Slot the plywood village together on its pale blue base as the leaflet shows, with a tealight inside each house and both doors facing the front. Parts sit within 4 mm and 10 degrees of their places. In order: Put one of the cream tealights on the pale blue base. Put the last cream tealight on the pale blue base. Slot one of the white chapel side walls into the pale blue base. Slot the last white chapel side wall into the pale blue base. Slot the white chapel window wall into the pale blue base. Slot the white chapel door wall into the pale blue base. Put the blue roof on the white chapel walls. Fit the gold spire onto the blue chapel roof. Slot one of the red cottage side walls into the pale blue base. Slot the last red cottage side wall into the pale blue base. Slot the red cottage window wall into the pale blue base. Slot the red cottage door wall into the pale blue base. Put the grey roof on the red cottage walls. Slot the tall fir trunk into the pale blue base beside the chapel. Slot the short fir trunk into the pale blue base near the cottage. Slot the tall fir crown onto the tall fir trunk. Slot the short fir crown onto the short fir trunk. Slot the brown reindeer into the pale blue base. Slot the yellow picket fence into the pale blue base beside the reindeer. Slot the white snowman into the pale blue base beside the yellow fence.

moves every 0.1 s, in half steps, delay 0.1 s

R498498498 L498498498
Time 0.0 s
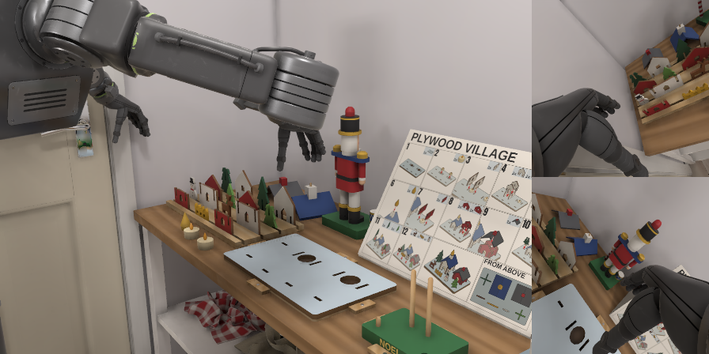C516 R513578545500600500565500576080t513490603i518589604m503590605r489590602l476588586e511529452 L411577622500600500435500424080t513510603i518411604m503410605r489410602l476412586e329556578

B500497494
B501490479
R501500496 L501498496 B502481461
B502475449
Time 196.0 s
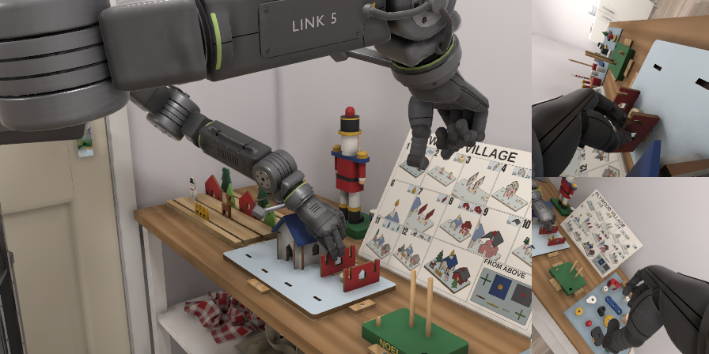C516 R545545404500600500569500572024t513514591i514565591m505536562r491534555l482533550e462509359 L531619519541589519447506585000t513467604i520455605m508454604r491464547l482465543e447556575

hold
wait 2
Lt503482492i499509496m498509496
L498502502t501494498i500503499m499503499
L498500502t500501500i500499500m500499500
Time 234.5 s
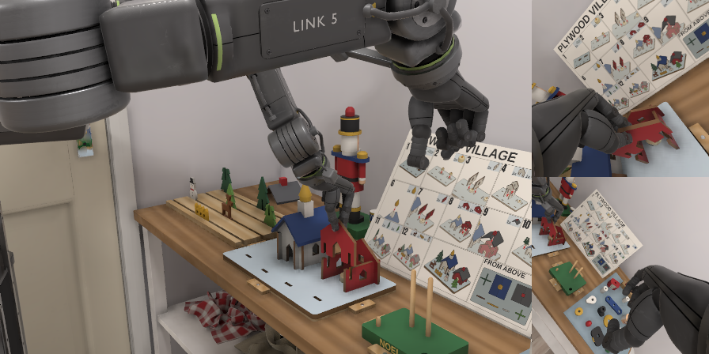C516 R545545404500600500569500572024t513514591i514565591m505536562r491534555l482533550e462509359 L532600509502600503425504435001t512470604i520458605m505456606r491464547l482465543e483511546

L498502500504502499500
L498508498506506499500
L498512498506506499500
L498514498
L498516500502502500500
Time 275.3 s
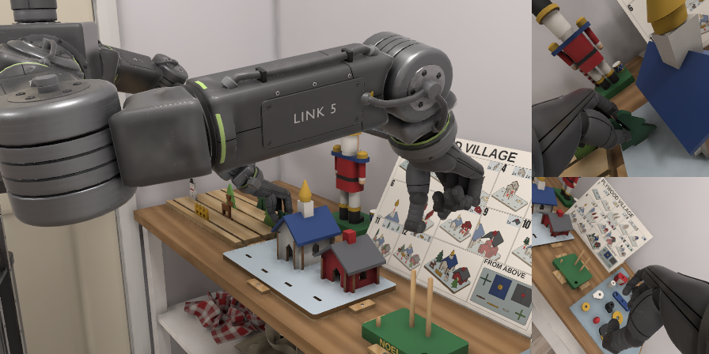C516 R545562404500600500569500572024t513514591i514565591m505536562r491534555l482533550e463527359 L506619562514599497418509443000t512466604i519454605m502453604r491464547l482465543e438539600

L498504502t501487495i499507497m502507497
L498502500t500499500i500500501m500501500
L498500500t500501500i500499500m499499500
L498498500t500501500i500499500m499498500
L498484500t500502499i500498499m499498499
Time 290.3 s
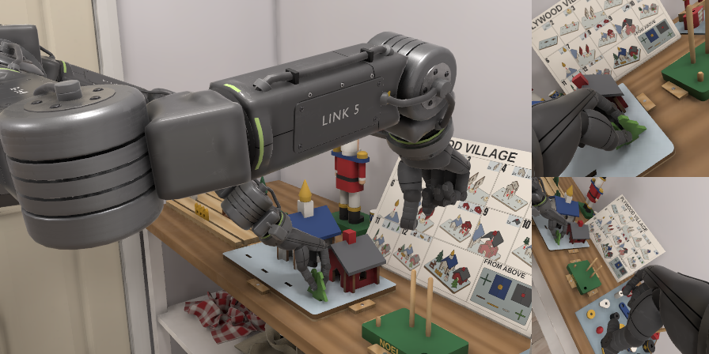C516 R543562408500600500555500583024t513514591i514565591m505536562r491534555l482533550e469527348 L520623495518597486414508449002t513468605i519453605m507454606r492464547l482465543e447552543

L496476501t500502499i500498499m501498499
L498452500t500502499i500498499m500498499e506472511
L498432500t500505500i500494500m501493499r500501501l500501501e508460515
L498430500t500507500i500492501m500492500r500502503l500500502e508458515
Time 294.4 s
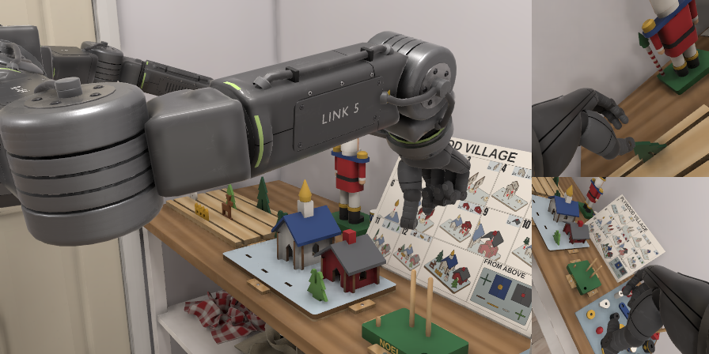C516 R543562408500600500555500583024t513514591i514565591m505536562r491534555l482533550e469526348 L496595617504600501416504446020t513477604i520444605m505444605r492466556l482467550e406529582

L494530517
L497512507502498500500
hold
hold
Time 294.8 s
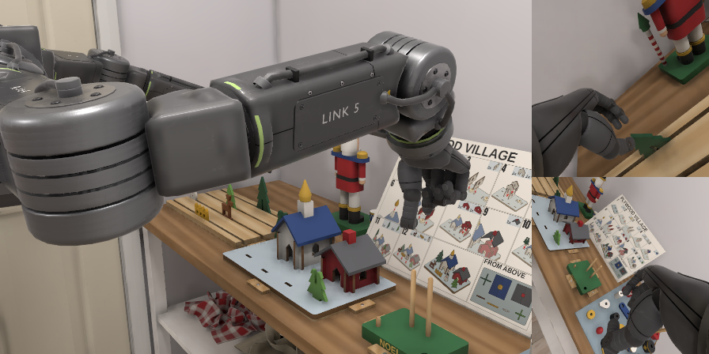C516 R543562408500600500555500583024t513514591i514565591m505536562r491534555l482533550e469526348 L495602621503600502416504446020t513477604i520444605m505444605r492466556l482467550e408533581

hold
L498520498
L498540498
L498556498
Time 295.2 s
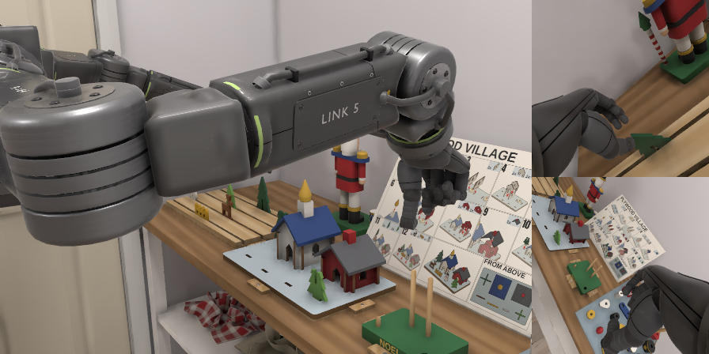C516 R543562408500600500555500583024t513514591i514565591m505536562r491534555l482533550e469526348 L495603621504600502416504445020t513477604i520444605m505444605r492466556l482467550e409533581

L500556498
L498538498
L498520498
hold
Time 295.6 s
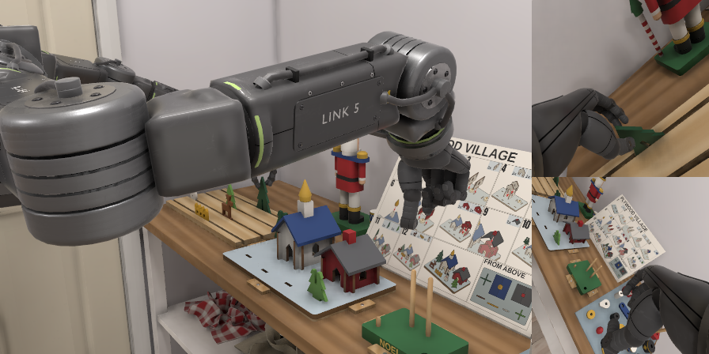C516 R543562408500600500555500583024t513514591i514565591m505536562r491534555l482533550e469526348 L495612621504600502416504445020t513477604i520444605m505444605r492466556l482467550e412538579

hold
hold
Lt500498500i500502500m500502500
Lt500496500i500504500m500504500
Lm500504500
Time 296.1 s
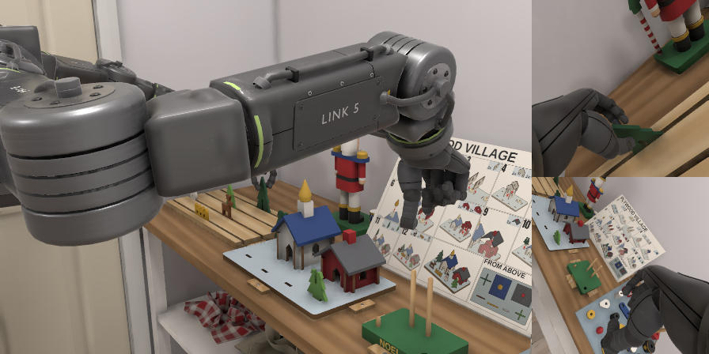C516 R543562408500600500555500583024t513514591i514565591m505536562r491534555l482533550e469526348 L495613621504600502416504445017t513475604i520446605m505446605r492466556l482467550e412538579

Lt500497500i500504500m500504500
Lt500497500i500504500m500504500
Lt500497500i500504500m500504500
Lt500497500i500505500m500505500
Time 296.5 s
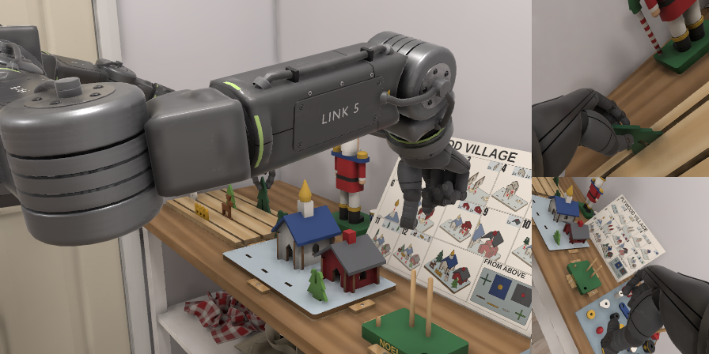C516 R543562408500600500555500583024t513514591i514565591m505536562r491534555l482533550e469526348 L495613621504600502416504445009t513472604i520450605m505450605r492466556l482467550e412538579

Lt500497500i500505500m500505500
Lt499497500i500505500m500505500
Lt499501500i500505500m500503500
Lt500495498i500502499m500502499r500500499
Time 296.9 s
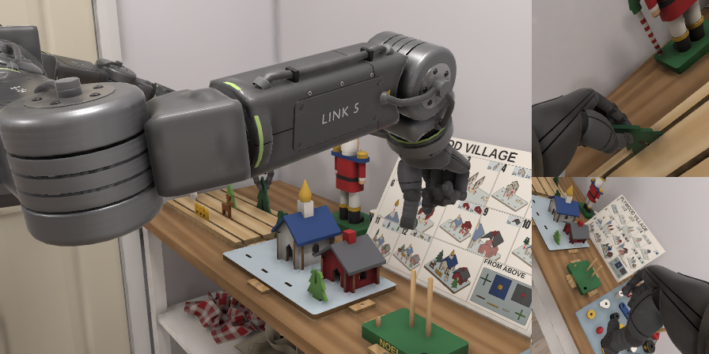C516 R543562408500600500555500583024t513514591i514565591m505536562r491534555l482533550e469526348 L495612621504600502416504445003t513471605i520455606m505455606r492466556l482467550e412538579

Lt501488496i499504498m500503498r500500498l501500498
L498498498t502483494i498505497m499505497r500500497
L498490498500502500500i498504497
L498482498t502483494i498507497m499507497r500500498l500500498
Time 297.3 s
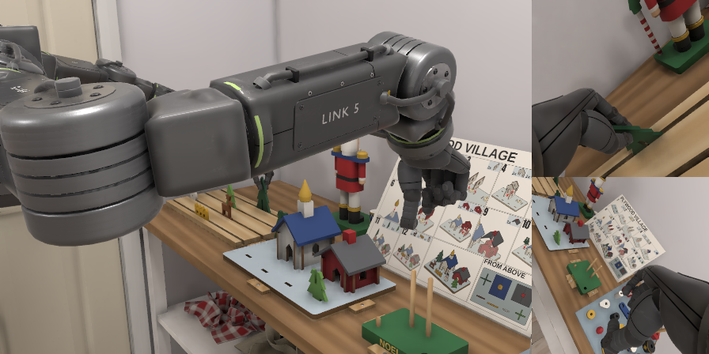C516 R543562408500600500555500583024t513514591i514565591m505536562r491534555l482533550e469526348 L495612621504600502416504445001t513470604i519456606m505456605r492466553l482467548e412538579

L498474498i499508496r500500498
L498468498t502485495r500500498l500500498e497478505
L498462498
L498460498r500500498l500499498
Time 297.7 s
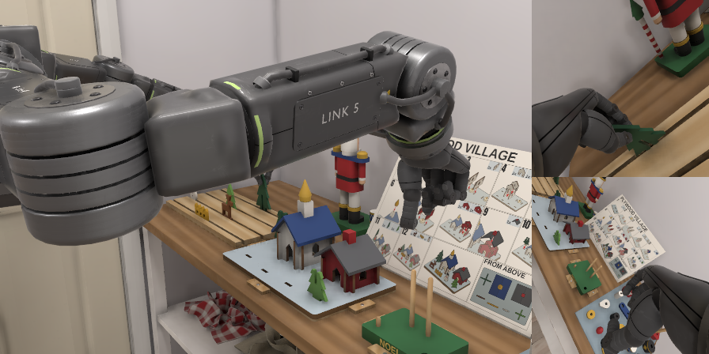C516 R543562408500600500555500583024t513514591i514565591m505536562r491534555l482533550e469526348 L495608621504600502416504446001t513469604i521456606m504455605r492466551l482467546e410535580

L498470498
hold
Lr500499498l500499498
hold
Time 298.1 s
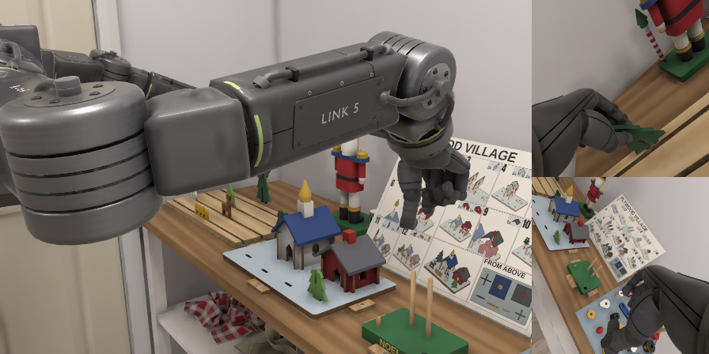C516 R543562408500600500555500583024t513514591i514565591m505536562r491534555l482533550e469526348 L495604621503600502416504446001t513469604i521456606m504455606r492466549l482466544e409533581

hold
hold
Lr499499499
hold
L497498496
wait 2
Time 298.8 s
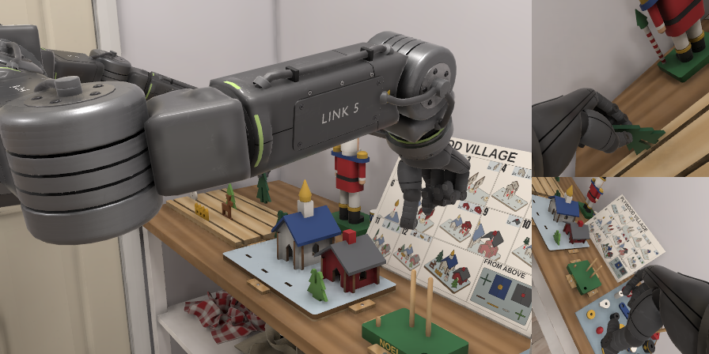C516 R543562408500600500555500583024t513514591i514565591m505536562r491534555l482533550e469526348 L495604620503600502416504446001t513469604i521456606m504455606r491465547l482465543e409533581

hold
L500486486500510500500
L502476471500522500500
L505470455502534500500t503484494i497509496m500508496r500499500
L506474445502540498500
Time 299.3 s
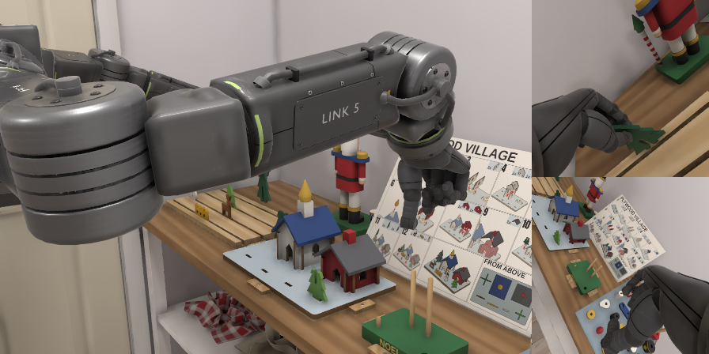C516 R543562408500600500555500583024t513514591i514565591m505536562r491534555l482533550e469526348 L495602618504600502413504450001t513469604i521456606m504455606r491465547l482465543e408532581

L509476438502546498500
L510478436502548498500
L510480436502548500500
L510480434500548500500
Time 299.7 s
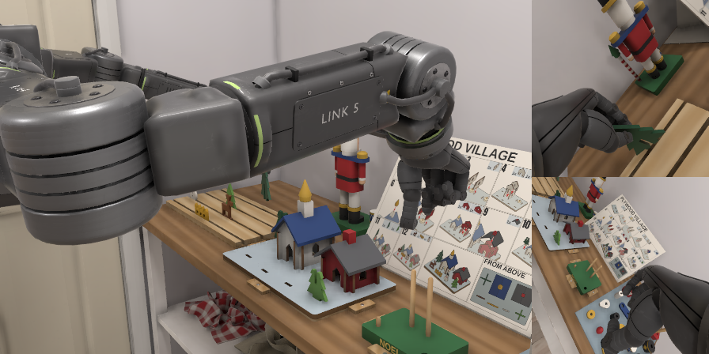C516 R543562408500600500555500583024t513514591i514565591m505536562r491534555l482533550e469526348 L497598608505600502403505477001t513469604i520456605m505456605r491464547l482465543e405531582

L508480434500548500500
L508480434500548498500
L508480436502548498500
L508480436502548498500e516500498
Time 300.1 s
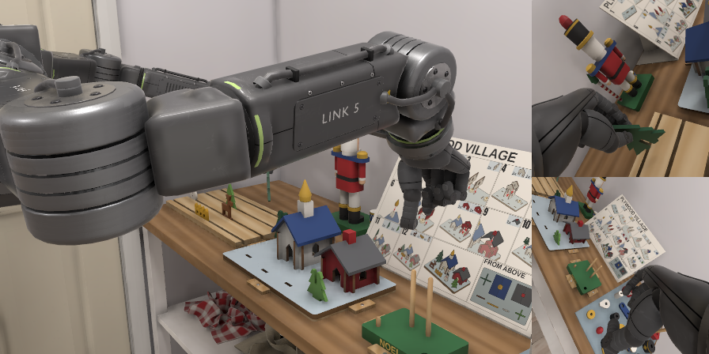C516 R543562408500600500555500583024t513514591i514565591m505536562r491534555l482533550e469526348 L499595597506600502400505504001t513469604i520456605m505456605r491464547l482465543e404532582

L508480436502548500500
L510480436502548500500
L510480436502548500500
L510480436502548500500
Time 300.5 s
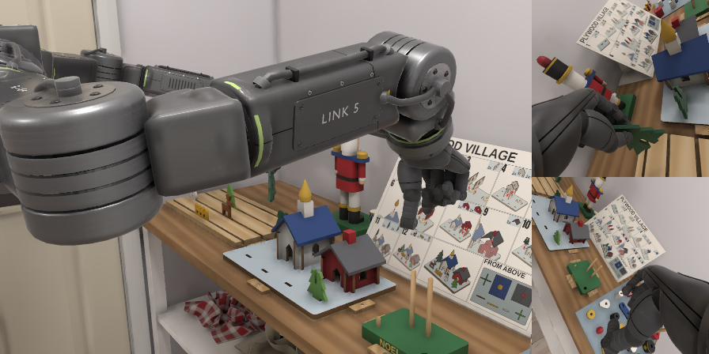C516 R543562408500600500555500583024t513514591i514565591m505536562r491534555l482533550e469526348 L501592588506600502404506528001t513469604i520456605m505456605r491464547l482465543e406532582

L508480436500548500500
L508480436500548498500
L508480436500548498500
L509480438502548500500
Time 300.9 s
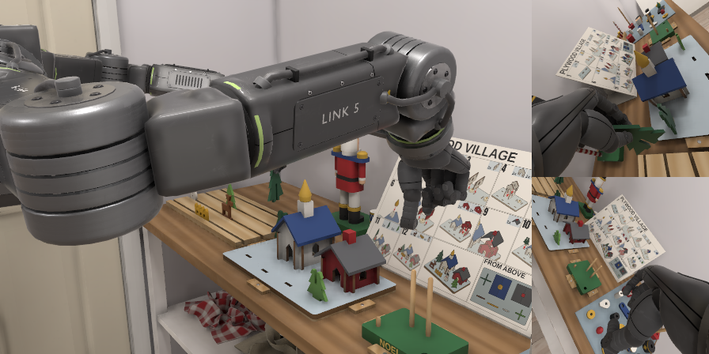C516 R543562408500600500555500583024t513514591i514565591m505536562r491534555l482533550e469526348 L504589576507600501417506556001t513469604i520456605m505456605r491464547l482465543e411533580

L509482442502548500500
L508486448502548500500
L507502450500540500500
L505516455500532500500e532508481
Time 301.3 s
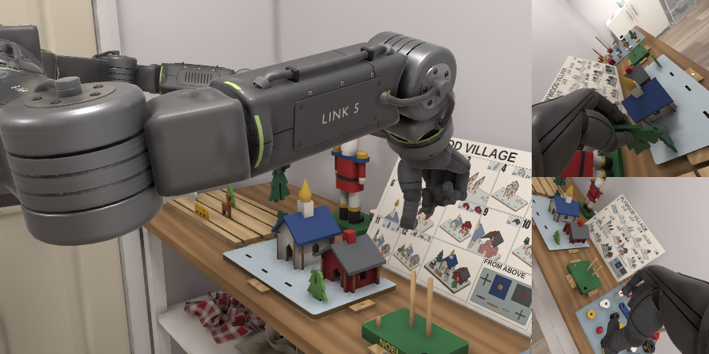C516 R543562408500600500555500583024t513514591i514565591m505536562r491534555l482533550e469526348 L505586567508600500434505575001t513469604i520456605m505456605r491464547l482465543e416534578

L503516467
L501510482
hold
hold
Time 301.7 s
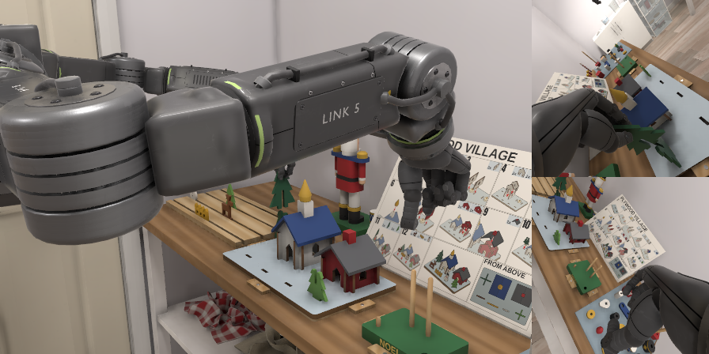C516 R543562408500600500555500583024t513514591i514565591m505536562r491534555l482533550e469526348 L507589561507600499445505583001t513469604i520456605m505456605r491464547l482465543e420535576

hold
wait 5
L496504503502504500500
L496510503502508498500
L498514500
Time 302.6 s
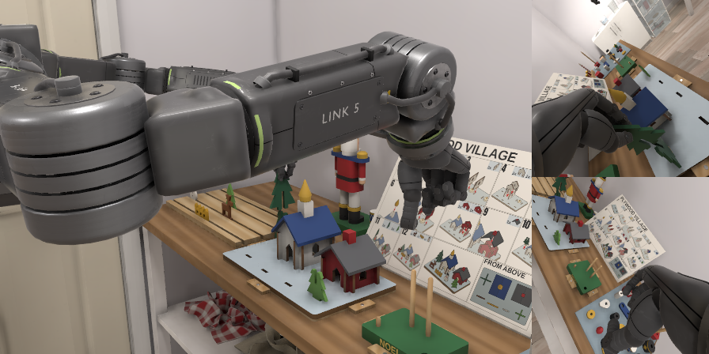C516 R543562408500600500555500583024t513514591i514565591m505536562r491534555l482533550e469526348 L507589561507600499445505584001t513469604i520456605m505456605r491464547l482465543e420535576

L498516498
L498514500500502500500
L498514500
hold
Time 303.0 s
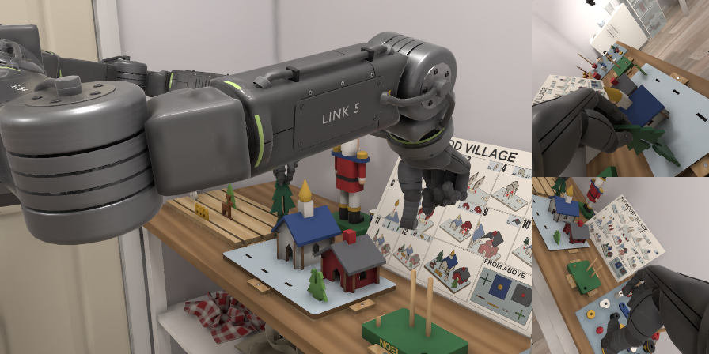C516 R543562408500600500555500583024t513514591i514565591m505536562r491534555l482533550e469526348 L507592561508600499448505585001t513469604i520456605m505456605r491464547l482465543e421536575

hold
hold
hold
L496510501
L496518501500500498500
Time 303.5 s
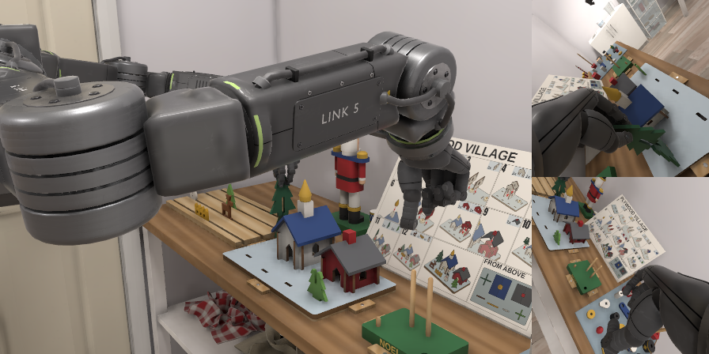C516 R543562408500600500555500583024t513514591i514565591m505536562r491534555l482533550e469526348 L507593561508600499448505585001t513469604i520456605m505456605r491464547l482465543e421537575

L496526501
L496530503
L498530502
L498530500
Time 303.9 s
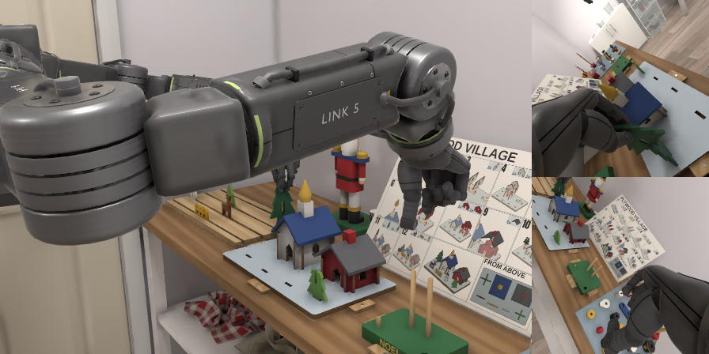C516 R543562408500600500555500583024t513514591i514565591m505536562r491534555l482533550e469526348 L507596561509600499448505585001t513469604i520456605m505456605r491464547l482465543e421539575

L498522500
hold
hold
hold
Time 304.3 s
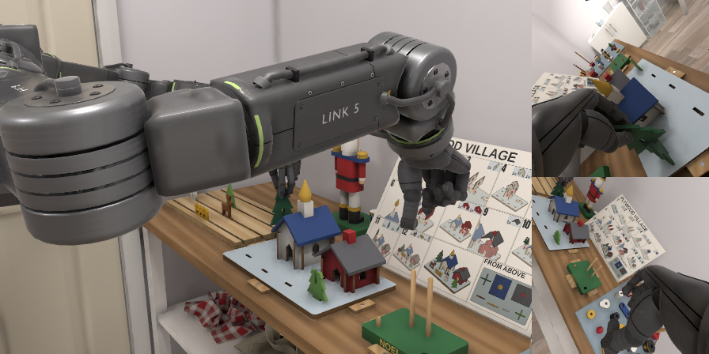C516 R543562408500600500555500583024t513514591i514565591m505536562r491534555l482533550e469526348 L507600561509600499448505585001t513469604i520456605m505456605r491464547l482465543e422541574

hold
Lt503478490i496513494m499511494
Lt504474488i496515493m499512493
L498508500m500513493
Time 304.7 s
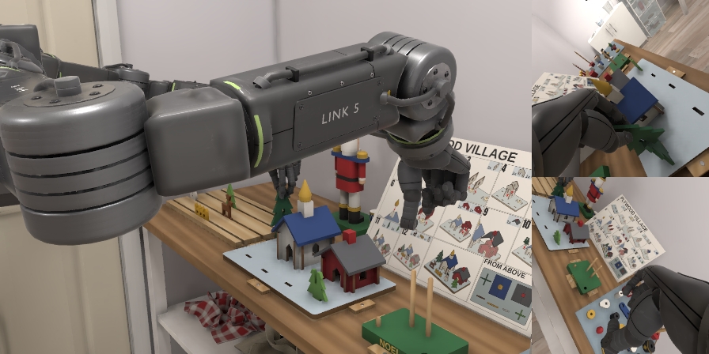C516 R543562408500600500555500583024t513514591i514565591m505536562r491534555l482533550e469526348 L507600561509600499448505585000t513469604i517455606m503457605r491464547l482465543e422541574

L498514498i500515493m501512493
L498526498t502474488i498516493m499510494
L498534500
L498536500
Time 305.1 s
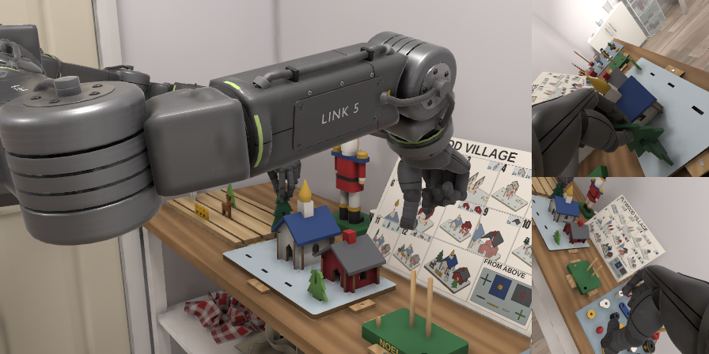C516 R543562408500600500555500583024t513514591i514565591m505536562r491534555l482533550e469526348 L507602561509600499448505585000t514469604i521456606m505457605r491464547l482465543e422541573

L496534501i494516492m499512493
L496524501
hold
L498506500
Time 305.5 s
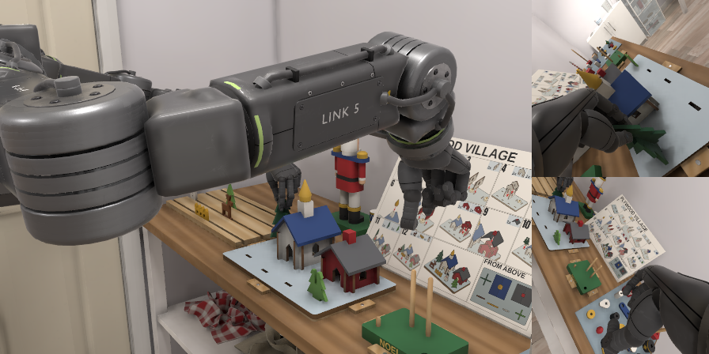C516 R543562408500600500555500583024t513514591i514565591m505536562r491534555l482533550e469526348 L507607561509600499448505585000t513469604i520457605m507456605r491464547l482465543e423544572

Li496515493m497511494
hold
hold
Li498515493m500513493
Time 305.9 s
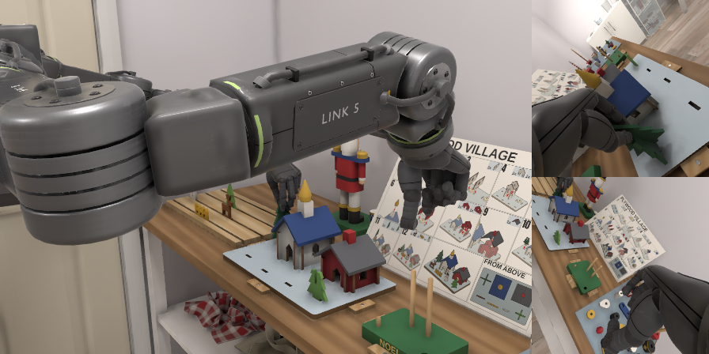C516 R543562408500600500555500583024t513514591i514565591m505536562r491534555l482533550e469526348 L507607561509600499448505585000t513468604i517455606m504456605r491464547l482465543e423544572

Lt503479491i499513494m500511494
Lt501492497i500505498m501504498
L498500502t500501500i499500500m502499500
Li499499500m501498500
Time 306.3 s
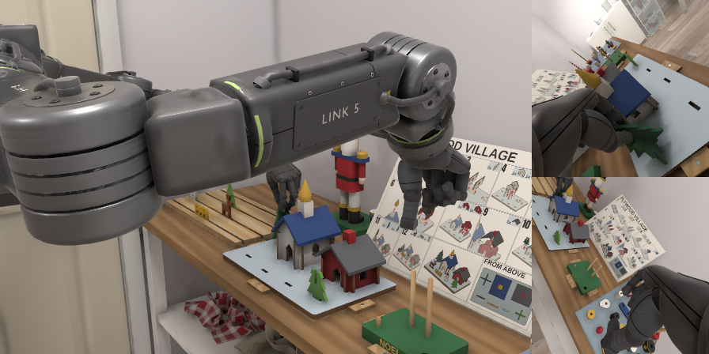C516 R543562408500600500555500583024t513514591i514565591m505536562r491534555l482533550e469526348 L507607561509600499448505585002t513470604i518454606m503456605r491464547l482465543e423544572

Lt500501500i499498500m500498500
Lt500502500i499498500m500497500
Lt500505500i499494500m500494500r500500501l500500501
Li501494500m501494500l500501503
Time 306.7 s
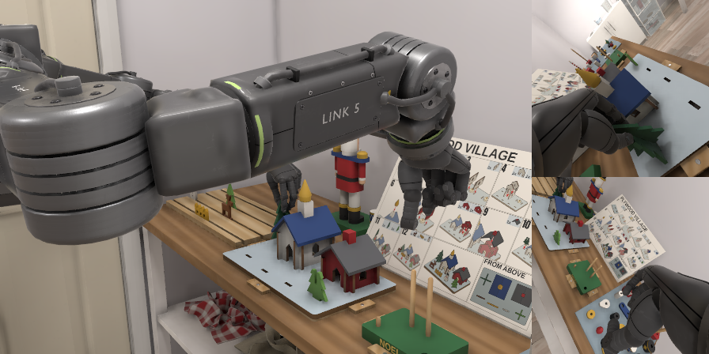C516 R543562408500600500555500583024t513514591i514565591m505536562r491534555l482533550e469526348 L507607561509600499448505585006t513471604i517452606m503453605r491464547l482465543e423545572

Lt500502500i502496499m501496500r500502505l500501502
Lt500499500r500501503l500502504
Lm501500500r500503504l500500503
L496498501i501500500m501500500r500502503
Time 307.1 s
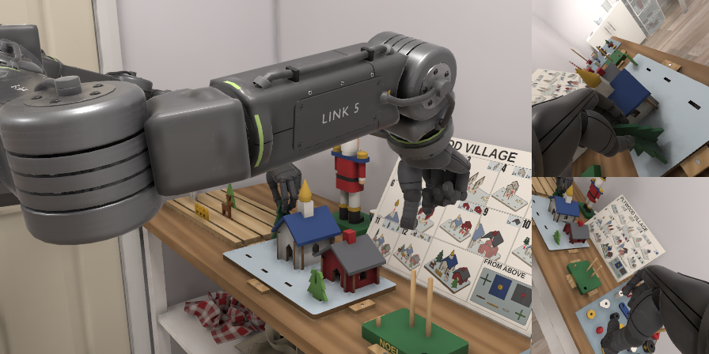C516 R543562408500600500555500583024t513514591i514565591m505536562r491534555l482533550e469526348 L507607561509600499448505585013t513474605i519448605m505448605r492466551l481467547e423545572

L496494501r500501503l501500501
L496480501l500500501e501482506
L498462500l500500501e499476508
L497448505501500504500r500499501l500500501
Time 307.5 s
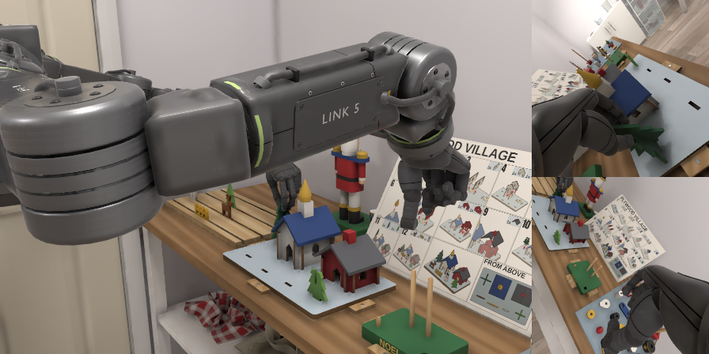C516 R543562408500600500555500583024t513514591i514565591m505536562r491534555l482533550e469526348 L507606561509600499448505585013t513473605i520448605m505448605r492467554l482466548e423544572

L493446509501500508500
L490460514502502510500
L489476518502502512500
L490490514500502510500
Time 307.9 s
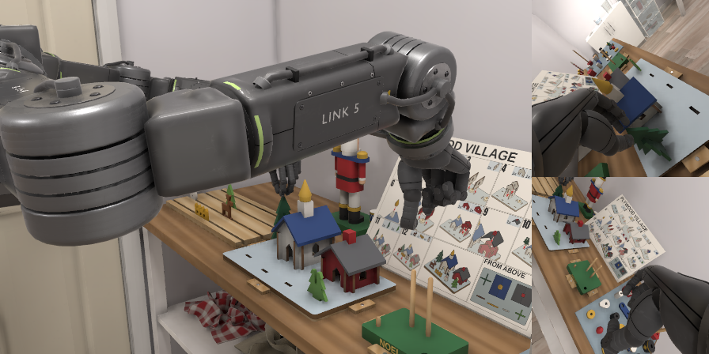C516 R543562408500600500555500583024t513514591i514565591m505536562r491534555l482533550e469526348 L506598563505600500448502586013t513473605i520448605m505448605r492466555l482466549e422539574

hold
hold
hold
hold
L498508500
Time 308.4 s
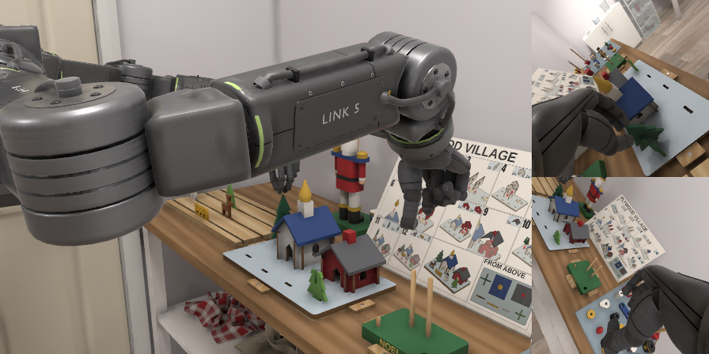C516 R543562408500600500555500583024t513514591i514565591m505536562r491534555l482533550e469526348 L505597564501600500449501586013t513473605i520448605m505448605r492466555l482466549e424538573

L498518500
L498524500500498502500
L496524501
L496520501500504502500
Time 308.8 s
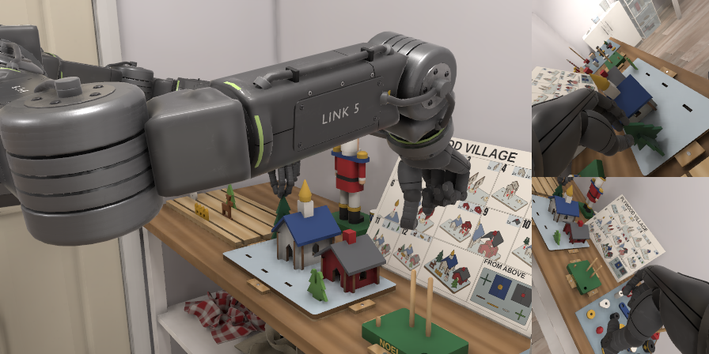C516 R543562408500600500555500583024t513514591i514565591m505536562r491534555l482533550e469526348 L505600564501600500448501586013t513473605i520448605m505448605r492466555l482466549e424539573

L496518501500514500500
L498518500500514500500m500498501
L498520500
L498516502i499501500
